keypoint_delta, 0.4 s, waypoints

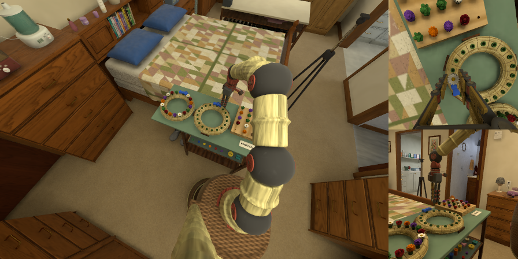R 236 794 621, 0 100 -1, -63 -1 -78, 29. Base. Camera 1717, 0 90 45, 100 0 0

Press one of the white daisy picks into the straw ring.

R501511500496501495503501504 B500500500
